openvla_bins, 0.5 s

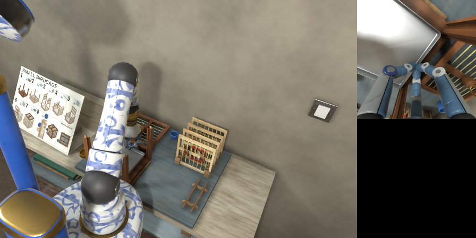R -227 130 1435, -10 77 64, 43 -55 72, 0, tips 0 -9 145, 4 4 145, -6 3 145. Base. Camera 1107, 9 -76 -64

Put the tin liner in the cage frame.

127 133 132 127 126 126 85 128 128 128 128 128 128 128 128 128 128 128 128
